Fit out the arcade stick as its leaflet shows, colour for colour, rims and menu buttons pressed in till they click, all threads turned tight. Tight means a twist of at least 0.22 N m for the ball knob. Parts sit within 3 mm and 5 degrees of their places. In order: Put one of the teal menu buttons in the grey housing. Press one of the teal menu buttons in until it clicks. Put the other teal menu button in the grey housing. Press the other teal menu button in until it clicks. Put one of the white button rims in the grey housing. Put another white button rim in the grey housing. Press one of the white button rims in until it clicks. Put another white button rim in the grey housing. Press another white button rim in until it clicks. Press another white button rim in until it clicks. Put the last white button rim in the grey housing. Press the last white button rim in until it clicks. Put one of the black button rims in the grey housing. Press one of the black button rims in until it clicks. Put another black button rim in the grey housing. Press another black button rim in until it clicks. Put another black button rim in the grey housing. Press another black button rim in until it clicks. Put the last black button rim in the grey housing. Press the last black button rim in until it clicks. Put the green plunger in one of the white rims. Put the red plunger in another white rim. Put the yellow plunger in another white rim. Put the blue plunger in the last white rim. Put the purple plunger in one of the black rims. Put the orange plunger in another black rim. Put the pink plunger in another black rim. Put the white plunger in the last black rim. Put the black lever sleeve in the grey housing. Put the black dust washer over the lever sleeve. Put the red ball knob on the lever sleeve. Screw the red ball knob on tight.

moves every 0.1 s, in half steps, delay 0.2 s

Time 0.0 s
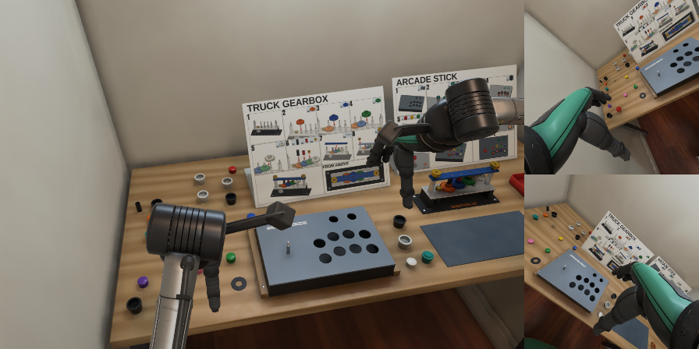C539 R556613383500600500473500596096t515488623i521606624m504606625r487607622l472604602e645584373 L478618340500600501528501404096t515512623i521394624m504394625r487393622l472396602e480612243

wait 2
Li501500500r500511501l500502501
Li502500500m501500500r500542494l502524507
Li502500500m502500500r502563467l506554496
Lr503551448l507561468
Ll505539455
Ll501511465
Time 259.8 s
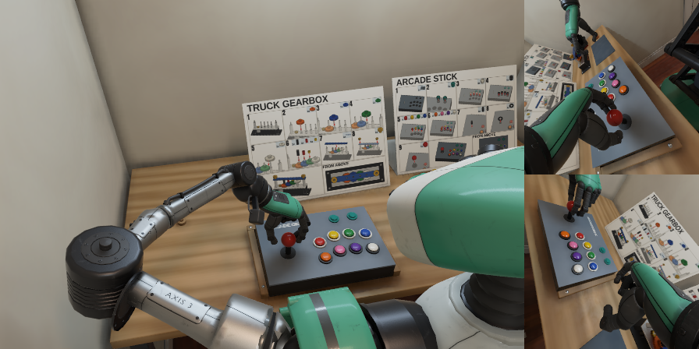C539 R588668413500600500423500564029t516517607i516577607m506544575r490540566l479539560e684626364 L512672404499600500412499453040t515481624i524425626m506426626r490459566l478460559e445607328

L501498496500418500500e492502471
L502498496500420500500e492514483
L502500496500416500500e494526499
L500500498502412502500e499530520
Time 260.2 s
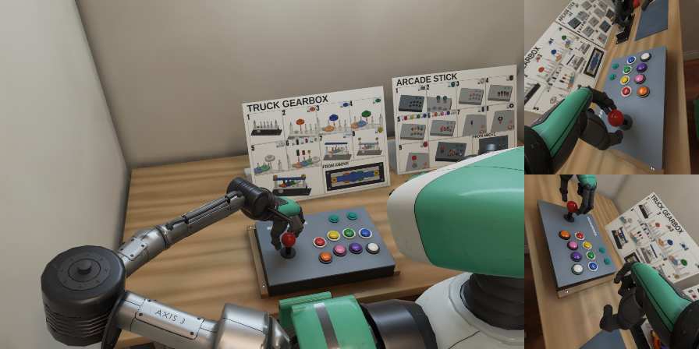C539 R588667413500600500423500564029t516517607i516577607m506544575r490540566l479539560e684626364 L512672403500600499446499416040t515481624i524426626m506426626r490460566l479461560e443608321

L500498500502404502500
L502498498500398502500
L502496498502420502500
L502500500502460502500
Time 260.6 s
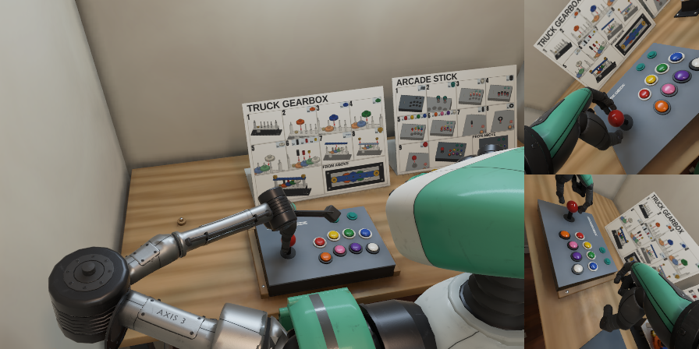C539 R588667413500600500423500564029t516517607i516577607m506544575r490540566l479539560e684626364 L512672403500600500511500401040t515481624i524426626m506426626r490460566l479461560e445610329

hold
L498500498
Li500502500m500501500
L500500498498502500500t500495501i500507500m500507500
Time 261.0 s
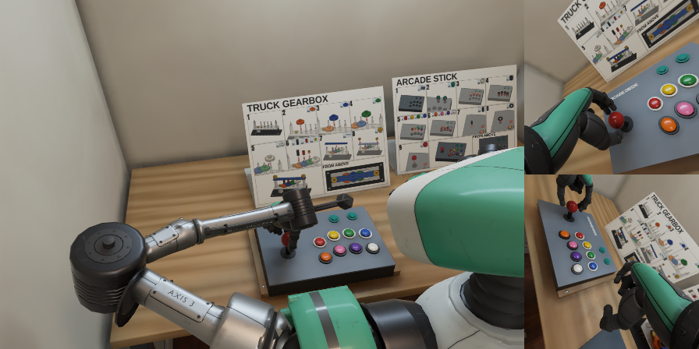C539 R588667413500600500423500564029t516517607i516577607m506544575r490540566l479539560e684626364 L512672403500600501528501404040t515481624i524426626m506426626r490460566l479461560e447608334

L500500500498506500500t500489501i500506500m500511500
L500500500500516500500i500506499m500506499
L500500500500530500500t500495500i500501500m500505500
L500500500500554500500t501492498i499506499m500503499r500500499l500500499
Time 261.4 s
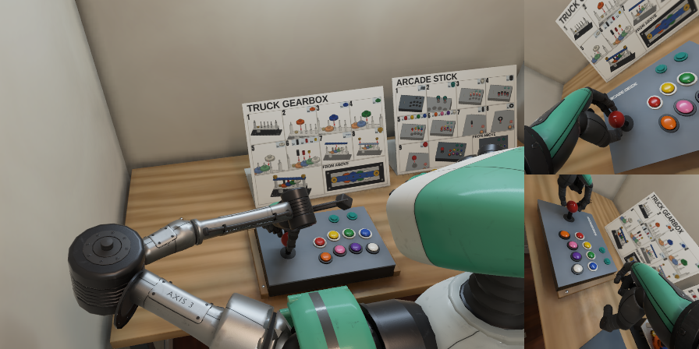C539 R588668413500600500423500564029t516517607i516577607m506544575r490540566l479539560e684626364 L512672403500600500520500402028t515475625i524430626m506434625r490460566l479461560e446609332

L500500500498580498500t502481494i499512497m500509497r500500497l500500498e481518441
L500500502500592498500t503471489i498518495m500514494l501500497
L500500502500592498500t502471488i498519494m500514493r500500497
L502500500500590498500t502470488i497521494m499515493r500500497l501499497
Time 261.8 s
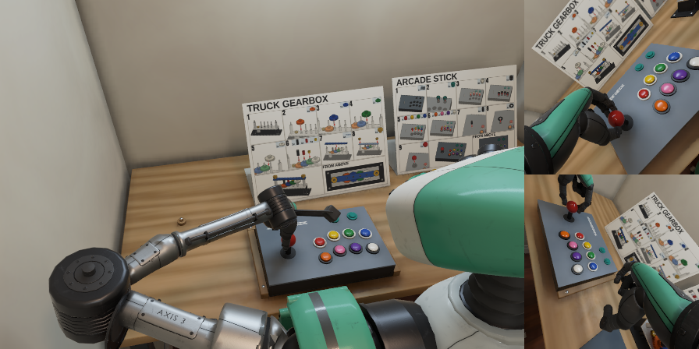C539 R588667413500600500423500564029t516517607i516577607m506544575r490540566l479539560e684626364 L511672403499600499473499404024t515472625i524430626m506435625r490460564l479461558e442612323

L502500500500590498500r500500497
L502500500500590498500r500500497l500500498
L502500500500594500500t503471489i498520494m500514494r500500497l500500498
L502500500498600500500t503473490i498519494m501513495l500500498
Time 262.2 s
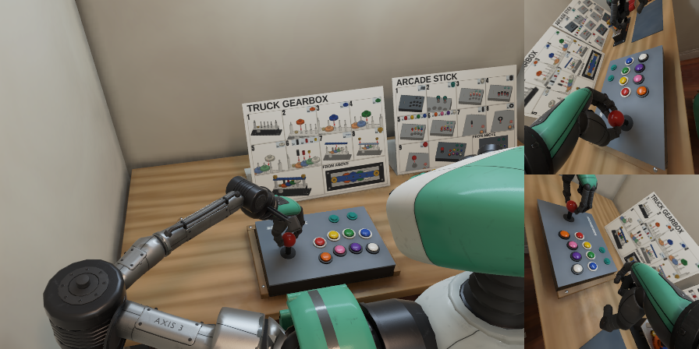C539 R588668413500600500423500564029t516517607i516577607m506544575r490540566l479539560e684626364 L512672404500600501416500446023t515472624i524431626m505436625r490460560l479460554e442614323

L502500498498606500500t503475491m501512495r500499497l500499498
L502500498498608500500t503476492i497518495m500512496l500499498
L502500496498608500500t503477492m500511496e545504586
L501500496498608500500r499499499l500499499
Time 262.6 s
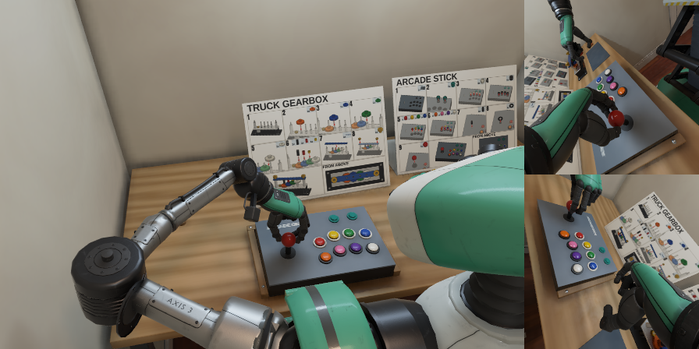C539 R588668414500600500423500564029t516517607i516577607m506544575r490540566l479539560e684626364 L513672405500600501402500517024t515472624i525431626m506436625r490459557l479459552e448616338

L501500496498608502500t503478493i497517495e560498584
L501500496498608502500t503479494m500510496r500498499e563494577
L499498496500608502500t503480494i497516496e562484564
L499498496500608502500
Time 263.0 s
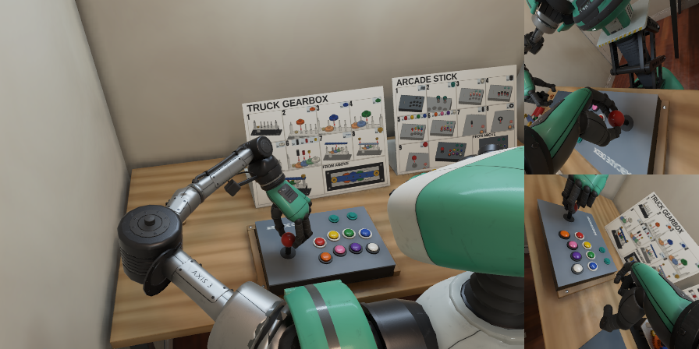C539 R588668414500600500423500564029t516517607i516577607m506544575r490540566l479539560e684626364 L514672404501600500441501581024t515472624i524431626m506436625r490458556l478459551e459616354

L499498496500608502500t503479493e555488545
L496498498500608502500e550472535
L496498498500606502500e543458524
L496496498500604502500e538448515
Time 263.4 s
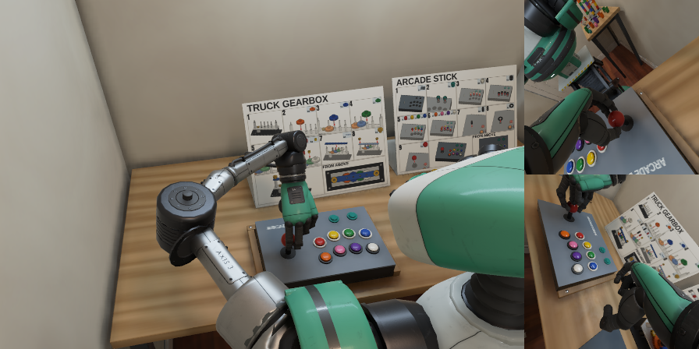C539 R588667413500600500423500564029t516517607i516577607m506544575r490540566l479539560e684626364 L514672403501600500514500599024t514473624i524431626m506436625r490457556l478459551e470613364

L496496499500576502500t504477493i498517495m500510496e527456508
L496496501500536502500
hold
hold
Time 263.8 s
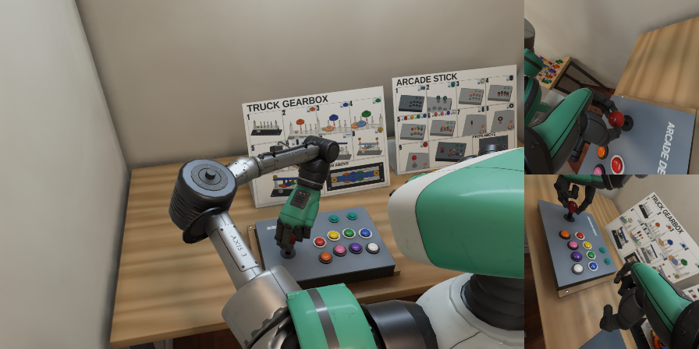C539 R588667413500600500423500564029t516517607i516577607m506544575r490540566l479539560e684626364 L514672402501600499555501584024t515473624i524431626m506436625r490457556l478459551e475605366

L496496503502496502500t503479494i498514496m500509497
L496496503502490502500t501491498i499507499m500504499
L498498504502478500500t501500500i500499500m500499500
L498498504502460500500t501501500
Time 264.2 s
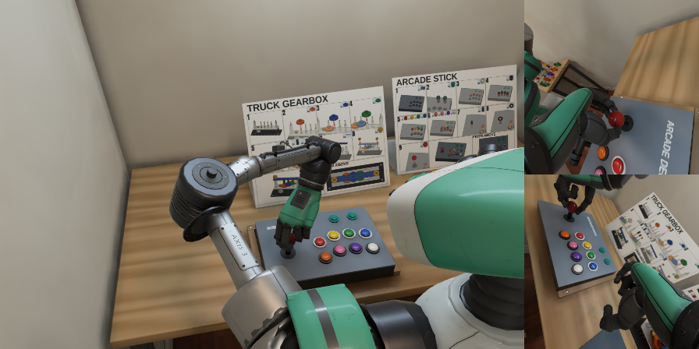C539 R588667413499600500423499564029t516517607i516577607m506544575r490540566l479539560e684626364 L514672403500600499551501586025t514473624i525431626m506435626r490457556l478459551e475605366

L495498505502432500500t501502500i500498500m500499500e487508494
L495500505502408502500t501502500i500498500m500499500
L498500504502394502500t501503500i500496500m500498499e465508477
L498502502500392500500t501506500i499495499m500494498r500502504l500500503
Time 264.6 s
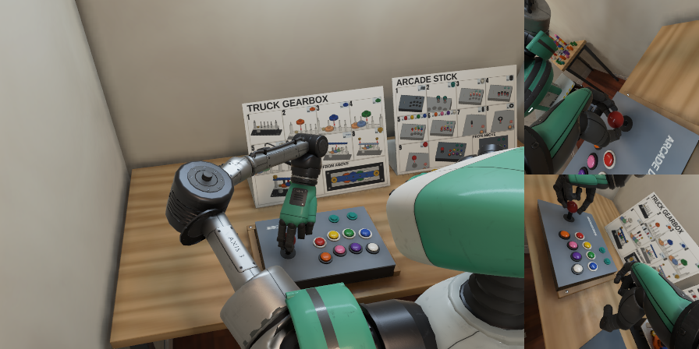C539 R588667413500600500423500564029t516517607i516577607m506544575r490540566l479539560e684626364 L514672403500600500503500600032t514476625i525428626m506431626r490457556l478459551e472607364

L498498502500392500500t501505500i499497499m500493498l500501503e445502455
L496500501500392500500t501503500i499500500m500495500r500502507l501502506
L496498501502390500500i500501500m500499501l500501503e436498433
L496500499502390498500i500501500r500501504l500500503
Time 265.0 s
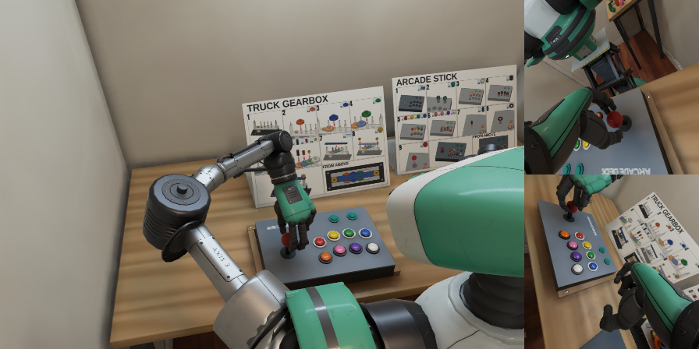C539 R588667414499600500423500564029t516517607i516577607m506544575r490540566l479539560e684626364 L513672404499600500433500574041t515481625i524425626m506424625r490459562l479460556e462608356

L498498498500390498500l500500502e440496420
L498500498500392498500r500500502
L498496498500392500500
L498498498500392500500l500500501
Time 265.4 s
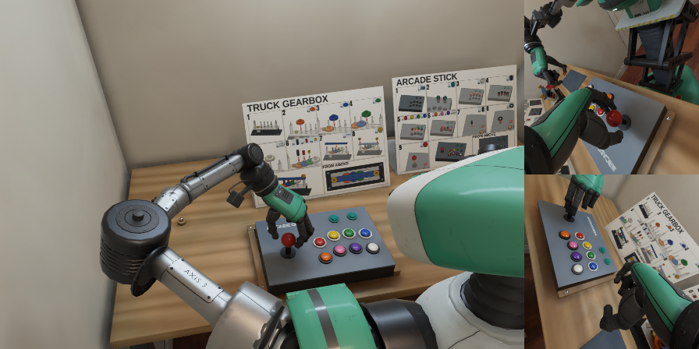C539 R588667413499600500423500564029t516517607i516577607m506544575r490540566l479539560e684625364 L512672404499600500400499507041t515481625i524426626m506425626r490460565l478460558e450607340

L498496498502398498500
L498496498502406498500
L501498496502412498500l501501501
L502498496502418500500e490510468
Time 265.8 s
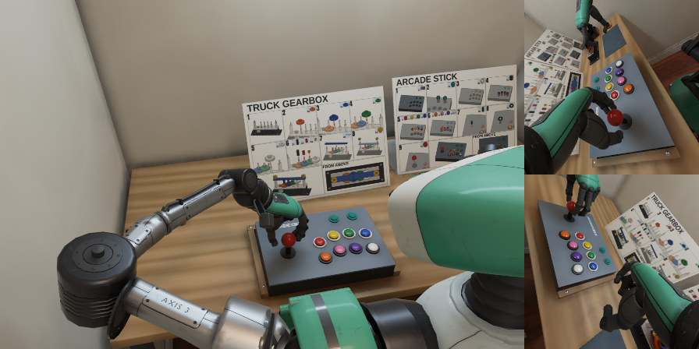C539 R588668413500600500423500564029t516517607i516577607m506544575r490540566l479539560e684625364 L511672404500600499420499440041t515481625i524425626m506425626r490460565l478460559e444607325

L502498496500420500500e490528483
L501500496500416500500e494534499
L500496498502410500500e499526520
L502498498502404502500
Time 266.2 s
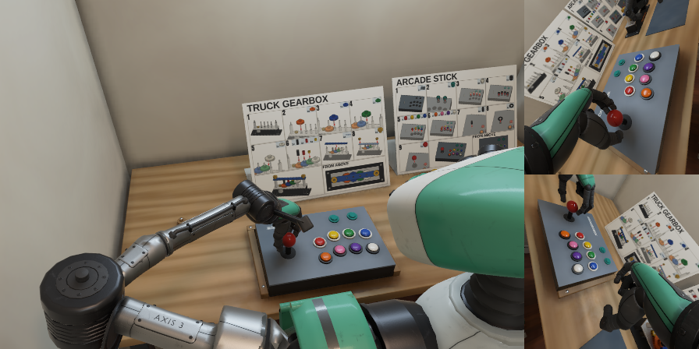C539 R588668413500600500423500564029t516517607i516577607m506544575r490540566l479539560e684626364 L511672403500600499467500406041t515481625i524425626m506425626r490460566l479461560e442611321

L502498498500398502500
L502498500502422502500
L502498500502462502500
L500500500500490502500
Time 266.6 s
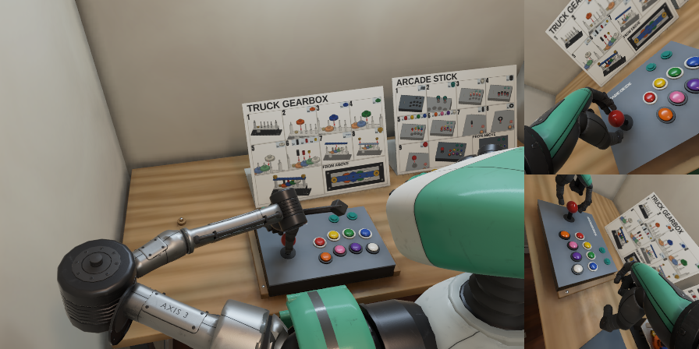C539 R588667413500600500423500564029t516517607i516577607m506544575r490540566l479539560e684626364 L512672403500600501523500403041t515481625i524425626m506425626r490460566l479461560e446611332

hold
Lt500499500i500501500m500501500
L500500498498502500500t500493500i500507500m500507500
L502500500498506500500t500489500i500511500m500511500
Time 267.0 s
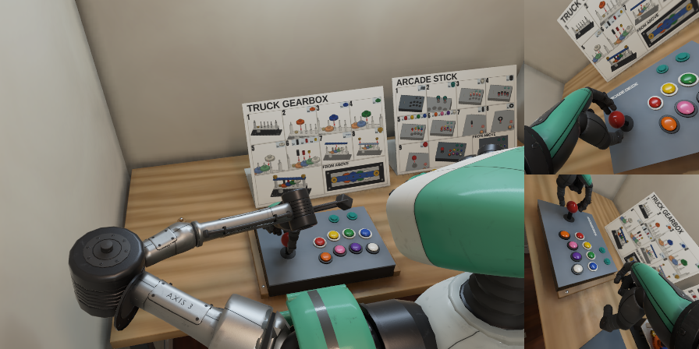C539 R588667413500600500423500564029t516517607i516577607m506544575r490540566l479539560e684626364 L512672403500600500527500404040t515481625i524426626m506426626r490460566l479461560e446610333

L500498500500516500500t500491499i499505499m500504499l500500499
L500498500500530500500t501483495i499508497m500506497r500500497l500500498
L500500500500554500500t503473490i498513495m500509495l500500497
L500500502500578498500t503473490i498515496m500510496l501500497e479516445
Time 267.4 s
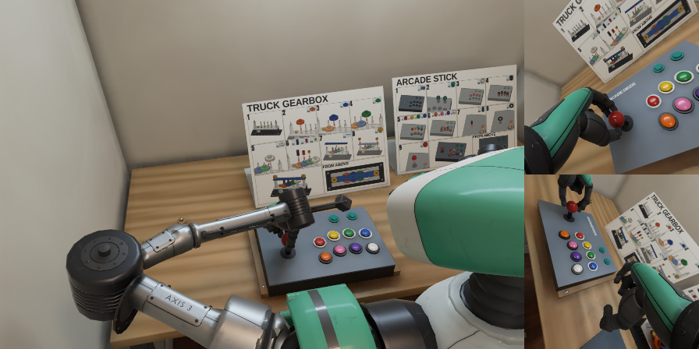C539 R588668413500600500423500564029t516517607i516577607m506544575r490540566l479539560e684626364 L512672403500600500516500401027t515474624i524430625m506433625r491460565l479461559e445611331

L500498502500592498500t503472490i498518496m500512496r500500497
L500498502500594498500i498518495l501499497
L500498502500590498500i498519495r499500497
L502500500500588498500r499500497l500500498
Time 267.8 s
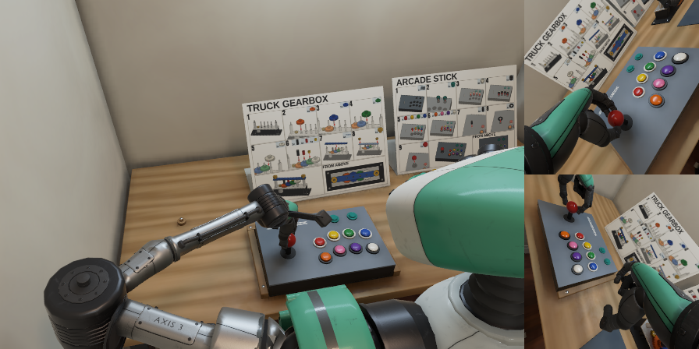C539 R588668413500600500423500564029t516517607i516577607m506544575r490540566l479539560e684626364 L512672403500600500450499413025t515472624i524430625m507434624r491460561l480461555e442614321

L502500500500588498500l500500498e507496527
L502500500500594500500i498518495r500499498
L502500500500602500500
L502500500498608500500m499512495r500499498l500499499
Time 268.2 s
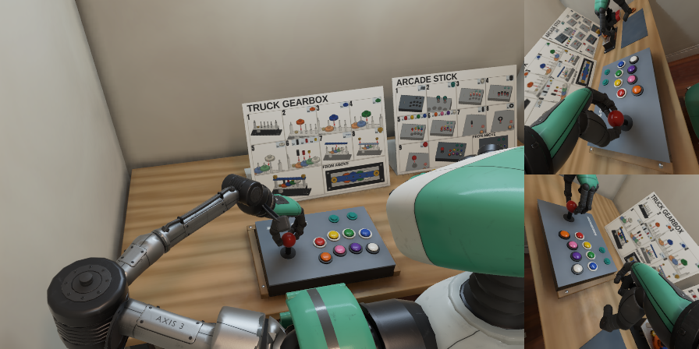C539 R588668413500600500423500564029t516517607i516577607m506544575r490540566l479539560e684626364 L512672404500600500408500461025t515472624i524430626m507434625r490460558l479460553e443614326

L502500498498608500500
L502500498500608500500e545502586
L502500496500608500500t504477492i498516495m500510496r500499499l500499499
L502498496500608500500t504481494i498514496m500508497e557496578
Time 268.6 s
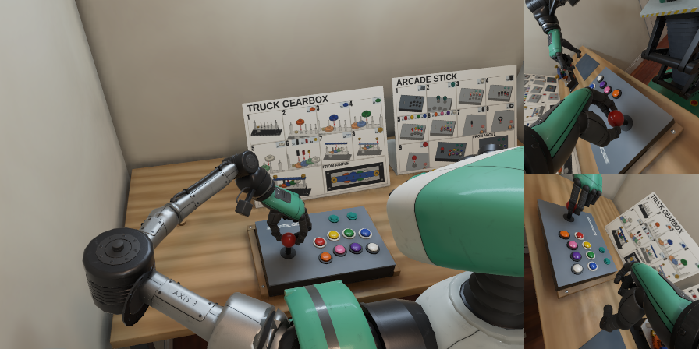C539 R588668414500600500423500564029t516517607i516577607m506544575r490540566l479539560e684626364 L513672404500600500404500527025t514472624i524430626m506434624r490459557l479459552e450616342

L502498496498606500500r500498499l500499499
L501498496498606502500e562492564
L501498496500606502500
L501498496500606500500e553484543
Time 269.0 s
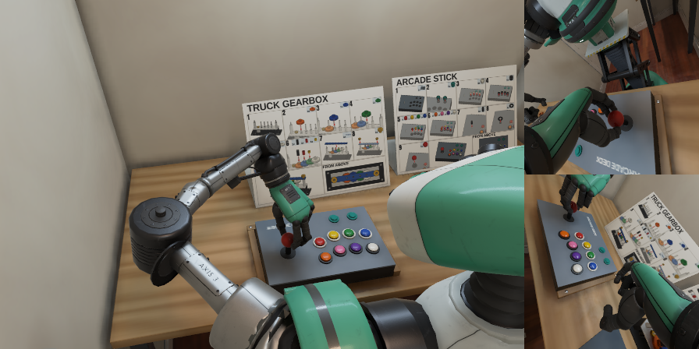C539 R588668414500600500423500564029t516517607i516577607m506544575r490540566l479539560e684626364 L514672404500600500458500591026t514473624i524430625m506434625r490457556l478458551e462616357

L499496496500606500500t504478493m500509497e548472534
L498496498500606500500t504480494i498513497m500507498e545450524
L498496498500606502500t504478493i498514496m499509497e536452515
L498496498500576502500t505475491i498516495m499510496
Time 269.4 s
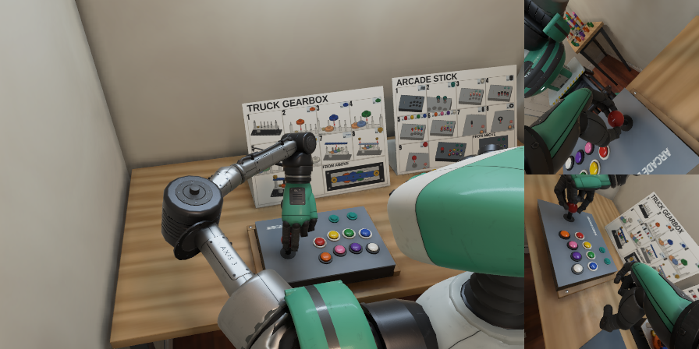C539 R588668413500600500423500564029t516517607i516577607m506544575r490540566l479539560e684626364 L514672403501600500532500595026t515473624i523430626m506433625r490457556l478458551e472610365

L498496500500534502500t505472490i498518495m500512495
L498496502500508500500
hold
hold
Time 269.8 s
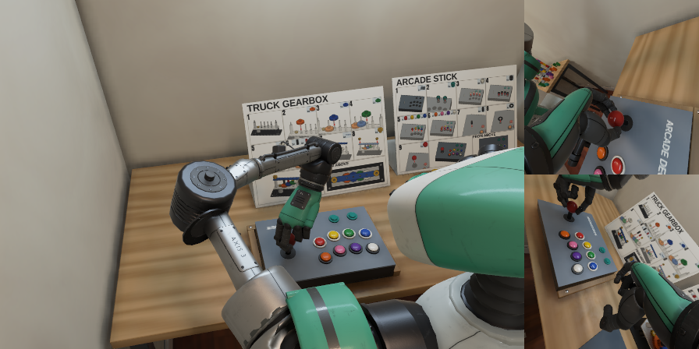C539 R588667413500600500423500564029t516517607i516577607m506544575r490540566l479539560e684626364 L514672403500600499555501583025t515473624i523430626m506434625r490457556l478458551e475607366

L498496502502494500500t504474491i499516495m499510496
L498496502502490500500t502488497i499507498m500505498
L498496502500476500500t500501500i499500500m501500500
L498496502500460500500i499499500m501499500
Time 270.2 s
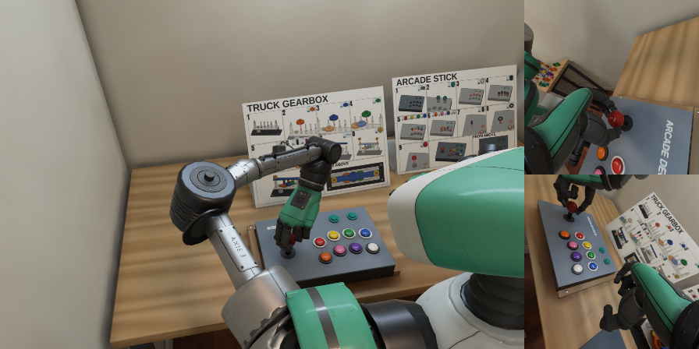C539 R588667413500600500423500564029t516517607i516577607m506544575r490540566l479539560e684626364 L514672403500600500552500586026t514473624i524430626m506434625r490457556l478458551e475607366

L498498504502432500500t501501500i500498500m500499500e485508492
L498500504502408500500t501501500i500498500m500499500
L498502504500394500500t501503500i500496500m499498499e463510475
L498502502500390498500t501507500i500495500m500495499r500502504l500502504
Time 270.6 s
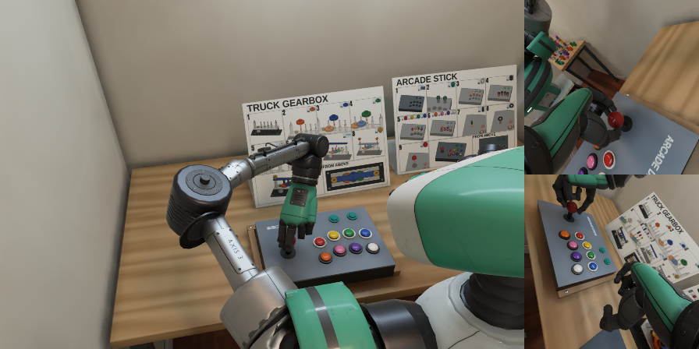C539 R588667413500600500423500564029t516517607i516577607m506544575r490540566l479539560e684626364 L514672403499600500512500599031t514476624i523428626m506431625r490457556l478458551e472609364

L498500502502390498500t501505500i500498500m500494500l500501503e445506457
L498500502502390500500r500502507l501502506
L498498500500390500500m500499500l501500503e440496436
L498498500500390498500i501501500m500501500r500500504l500500503
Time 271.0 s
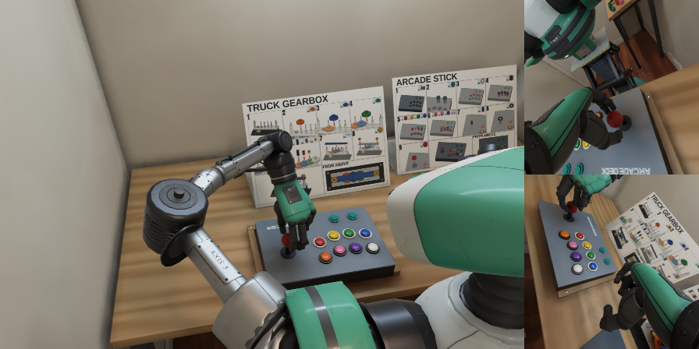C539 R588667413500600500423500564029t516517607i516577607m506544575r490540566l479539560e684626364 L513672404499600500433499574041t515481624i523425626m506425625r490460562l478460556e461610356

L496498499502392498500r500500502l500500502
L496500498502392498500r500500502e443498412
L496498498502390498500r500500502
L498498498500392498500l500500501
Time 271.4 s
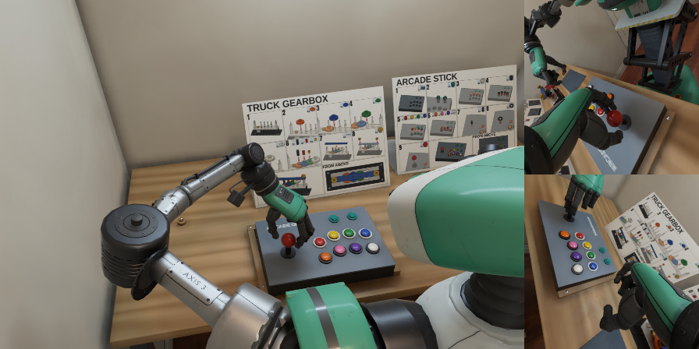C539 R588668413500600500423500564029t516517607i516577607m506544575r490540566l479539560e684626364 L512672404498600500400498507041t515481624i524425626m506426625r490460565l478460558e450610340

L500496498502398496500e473494426
L500496498502406496500
L501496496502412498500l501501501
L502500496500416500500e490504468
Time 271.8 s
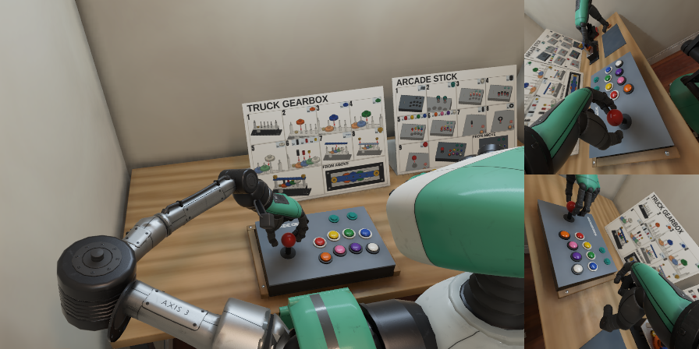C539 R588667413500600500423500564029t516517607i516577607m506544575r490540566l479539560e684626364 L511672403500600500420499440041t515481624i524425626m506426625r490460566l478460559e444608325

L502498498500418500500e492520485
L502498498500414500500e494532501
L500496498502408500500e499526520
L500500498502402502500
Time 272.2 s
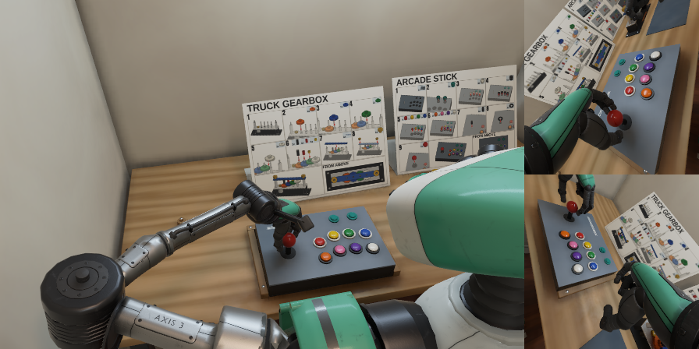C539 R588667414500600500423499564029t516517607i516577607m506544575r490540566l479539560e684626364 L512672403500600499460499408040t515481624i524425626m506426625r490460566l479461560e442611321

L502498498502398502500
L502498498502424502500
L502498500
L500500500500492502500
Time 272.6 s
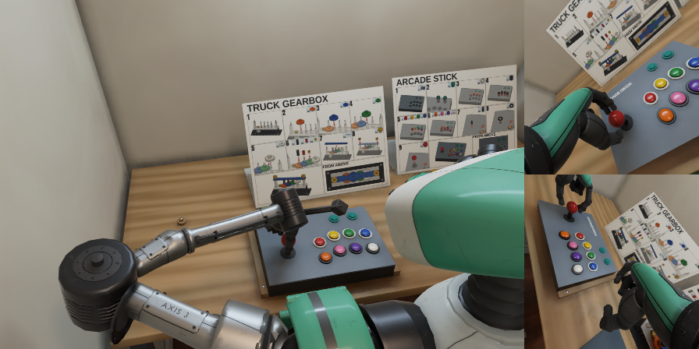C539 R588667413500600500423500564029t516517607i516577607m506544575r490540566l479539560e684627364 L512672403500600501524501403040t515481624i524425626m506426625r490460566l479461560e446611332

hold
hold
L500500498498504500500t500499500i500502499m500501500
L500500500498510500500t500494500i500508499m500506500
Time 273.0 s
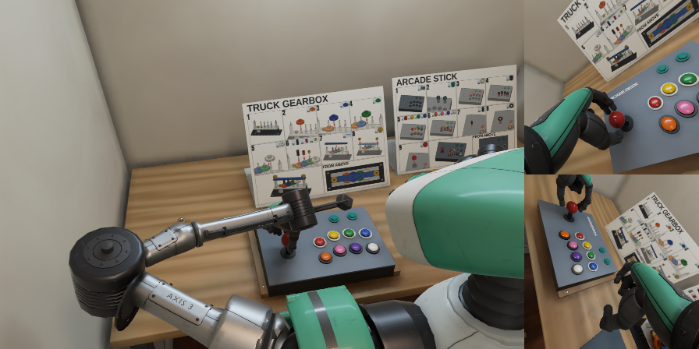C539 R588667413500600500423500564029t516517607i516577607m506544575r490540566l479539560e684627364 L512672403500600501527501404040t515481624i524425626m506426625r490460566l479461560e446610334

L500498500500522500500t500489500i500511500m500511500
L500500500500538500500t500492499i499503500m500503499r500500499l500500499
L500500500498564498500t501483495i498507498m500505497r500500497l500500498
L500502500498586498500t502473490i498513495m499508495l500500497e479516443
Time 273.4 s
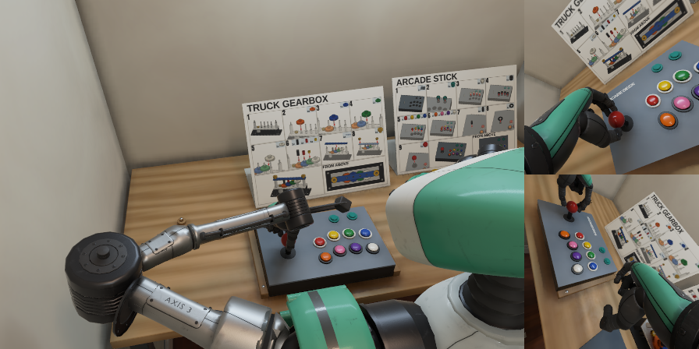C539 R588668413500600500423500564029t516517607i516577607m506544575r490540566l479539560e684627364 L512672403499600500512500401028t515475624i524431626m506433625r490460566l479461560e445612330

L498500502500594498500t503471489i498517495m499512495r500500497
L500498502502592498500t503471489i498521494m500514495r500500497l501499497
L502500502502588498500
L502500502500588498500t503471489m500513496r500500497l501499498
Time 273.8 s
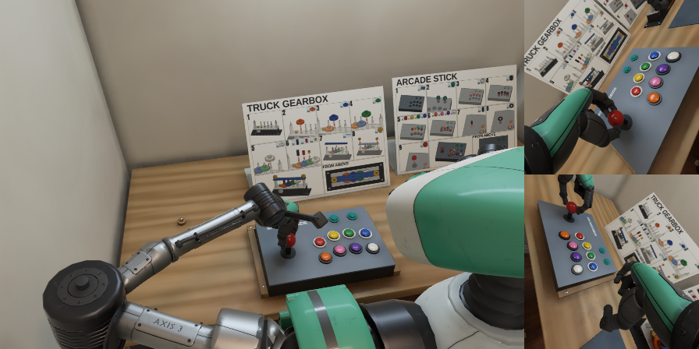C539 R588667413500600500423500564029t516517607i516577607m506544575r490540566l479539560e684626364 L512672403499600500451499413024t515471623i524430625m505434623r491460562l479461556e442615321

L502500500500590500500l500500498
L502500500500598500500t504470488r499500497l500500498e515500552
L502500500498604500500
L502502500498606498500r500499498l500499498
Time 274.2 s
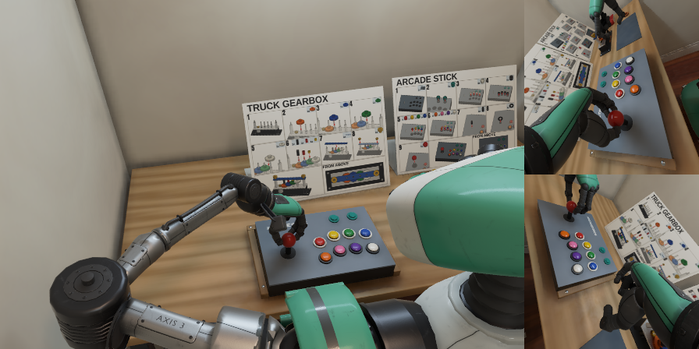C539 R588668413500600500423500564029t516517607i516577607m506544575r490540566l479539560e684626364 L512672404499600500408499460024t514471623i524430625m505434624r490460559l479460553e443616327

L502500498500608498500e541502586
L502500498500608500500
L502500498500608500500i497521493r499499499l500499499
L502500496498606500500t505474490i497519494m500511495e559500578
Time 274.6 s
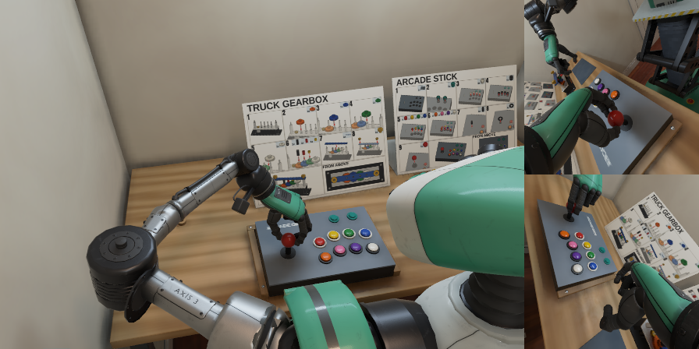C539 R588667414500600500423500564029t516517607i516577607m506544575r490540566l479539560e684626364 L513672404500600500410500543024t514471623i524430625m505434624r491459557l479459552e451616344

L502500496500606500500t504477492i497518495m500510496r499499499
L502498496500606502500t504478493i497517495m500508497r500499499e561490560
L501498496500606502500t504475491i498518495m501510497
L501498496500606502500t503480494i498516496m501507498r500499499e553478541
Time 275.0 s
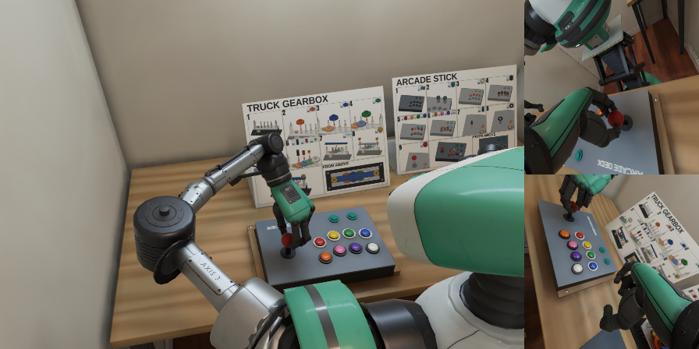C539 R588667414500600500423500564029t516517607i516577607m506544575r490540566l479539560e684626364 L514672404500600500465500594025t515472624i523430625m505434624r490458556l478458551e463616359

L499498496500608500500t503478493i498517495m501508497e551452531
L497498496500608500500t502474490i498519494m500509496r500499500e540450519
L496496498500596502500t501471489i498520494m500510496e529458510
L494496499500560502500t500469488i498521493m500510496
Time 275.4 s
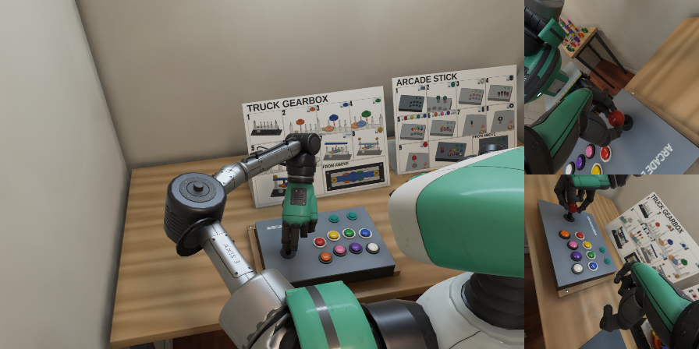C539 R588667413499600500423499564029t516517607i516577607m506544575r490540566l479539560e684626364 L515672403501600500531499595025t518472624i523430626m506435624r490457556l478458551e473609365

Lt497469488
hold
hold
Lt495469488m501508497
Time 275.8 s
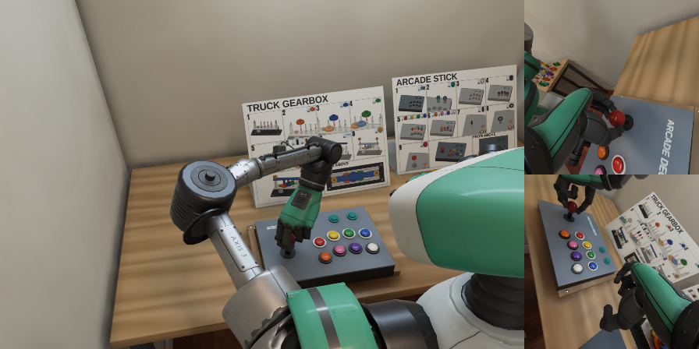C539 R588667413499600500423500564029t516517607i516577607m506544575r490540566l479539560e684626364 L515672403500600500554500584024t520472624i523430626m505437624r490457556l478458551e475607366

Lt496478493i499515496m501506498
L496498503500498500500t498493498i500505499m500502499
L494498503500490500500t500501500i500499500m500500499
L494498503502478500500t500501500i500499500m500499500e498494498
L496498503502458500500t500502500i500498500m500498500
